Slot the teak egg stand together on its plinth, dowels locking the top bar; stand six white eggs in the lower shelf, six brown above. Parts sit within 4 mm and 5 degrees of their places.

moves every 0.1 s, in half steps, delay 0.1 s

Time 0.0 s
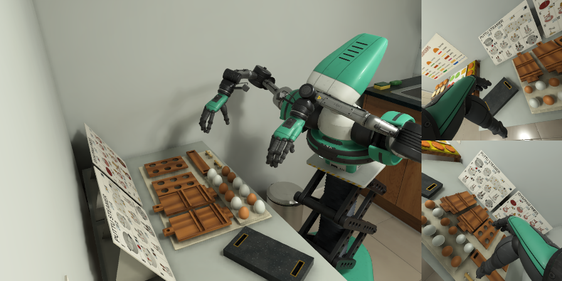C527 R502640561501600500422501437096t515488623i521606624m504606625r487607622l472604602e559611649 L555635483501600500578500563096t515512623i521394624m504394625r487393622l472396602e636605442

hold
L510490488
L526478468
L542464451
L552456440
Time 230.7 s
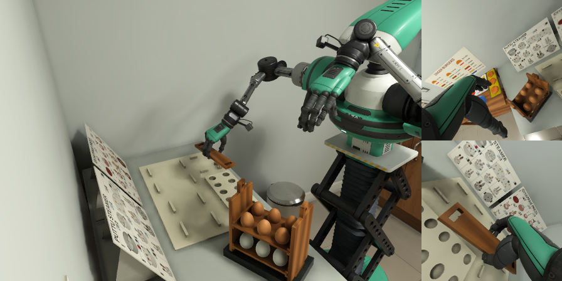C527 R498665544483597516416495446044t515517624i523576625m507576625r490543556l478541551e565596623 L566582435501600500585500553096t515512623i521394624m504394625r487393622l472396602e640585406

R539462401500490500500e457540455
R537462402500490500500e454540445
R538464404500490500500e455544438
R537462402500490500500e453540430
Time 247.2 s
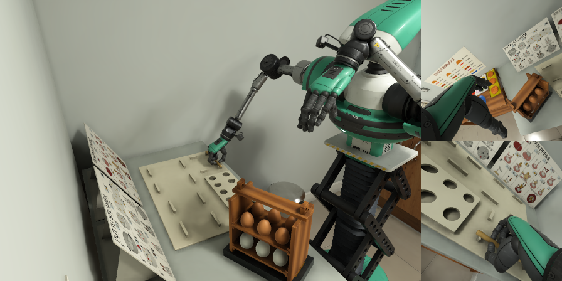C527 R501706592500600501408501461000t518536605i519558607m506543570r490540562l479539556e572594628 L566582435501600500585500553096t515512623i521394624m504394625r487393622l472396602e640585406

Rm500500497r500500497l501501498
R500496500m500500497l501501498
R500484500m500500497r500501498l500501498
R502466499m500501498
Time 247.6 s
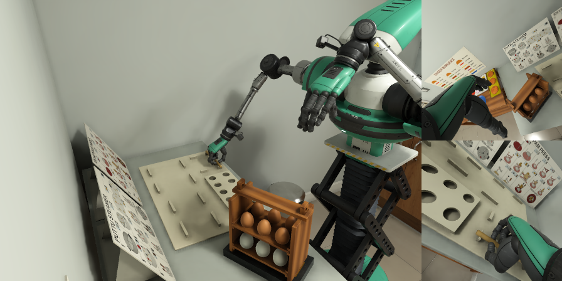C527 R501706592500600501408501461000t518535605i519558607m506544566r490540559l479540554e572594628 L566582435501600500585500553096t515512623i521394624m504394625r487393622l472396602e640585406

R507448487500496500500t499503499l500501499
R510436470501494502500m500501499r499501499
R515432443501494502500
R522436417501492502500
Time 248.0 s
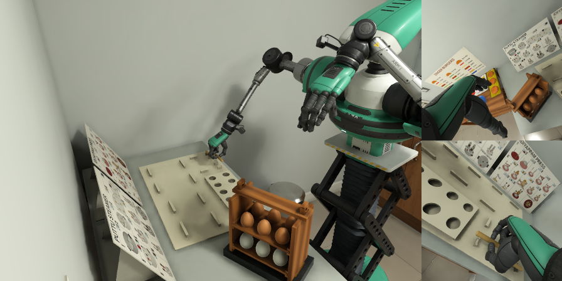C527 R502694588499600501409500459001t517536605i519558607m506545565r490541558l479541552e574587629 L566582435501600500585500553096t515512623i521394624m504394625r487393622l472396602e640585406

R527444403502490499500
R528450398502490499500
R528456398503492501500
R528458396501492502500
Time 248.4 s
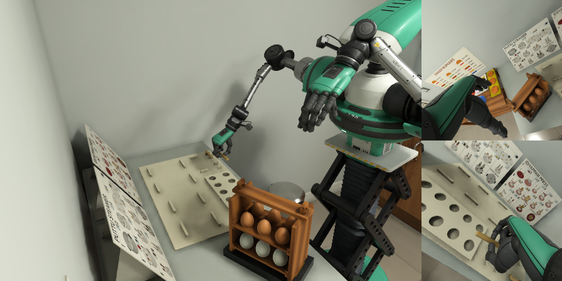C527 R508683568499600503412500453001t517536605i519558607m506545564r490542558l479541552e576583629 L566582435501600500585500553096t515512623i521394624m504394625r487393622l472396602e640585406

R527458394501490502500
R528458393501490502500
R528458393501490502500
R527458394501488502500
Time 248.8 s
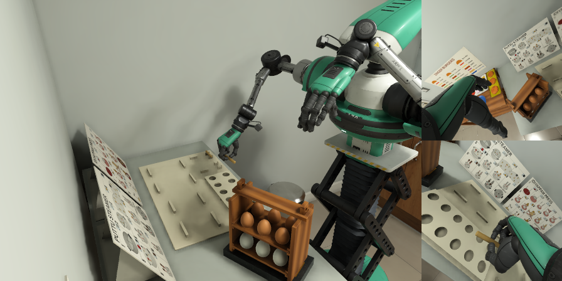C527 R514674546497600503415499447001t517536605i519558607m506545564r490542558l478541552e571589627 L566582435501600499585500553096t515512623i521394624m504394625r487393622l472396602e640585406

R528460396503488501500
R527460394503490501500
R527460394501490502500e445562441
R527458394501488502500e444556430
